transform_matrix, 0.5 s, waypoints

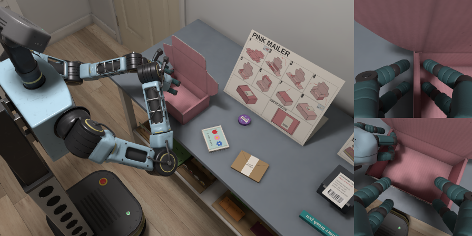R 481 -99 967, 47 24 -85, 44 -90 0, 59, tips 19 -38 131, 19 38 131, -19 38 131, -19 -38 131. L 584 42 871, 70 1 -72, 2 -100 0, 17, tips 19 21 130, 19 -12 129, -19 -12 129, -19 21 129. Base. Camera -56 -857 1981, 36 48 -80, 76 -65 -4
right matrix: 0.761 0.442 0.475 0.481 0.374 -0.897 0.236 -0.099 0.530 -0.002 -0.848 0.967; gripper: 0.059; thumb: 0.019 -0.038 0.131; index: 0.019 0.038 0.131; middle: -0.019 0.038 0.131; ring: -0.019 -0.038 0.131
left matrix: 0.717 0.018 0.697 0.584 0.015 -1.000 0.011 0.042 0.697 0.002 -0.717 0.871; gripper: 0.017; thumb: 0.019 0.021 0.130; index: 0.019 -0.012 0.129; middle: -0.019 -0.012 0.129; ring: -0.019 0.021 0.129
base: 0.000 0.000 0.000

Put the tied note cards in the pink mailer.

right matrix: 0.761 0.441 0.475 0.481 0.374 -0.897 0.234 -0.099 0.530 -0.001 -0.848 0.966; gripper: 0.060
left matrix: 0.709 0.027 0.704 0.570 0.020 -1.000 0.018 0.043 0.705 0.001 -0.710 0.913; gripper: 0.040; thumb: 0.019 0.028 0.131; index: 0.019 -0.027 0.131; middle: -0.019 -0.028 0.131; ring: -0.019 0.028 0.131
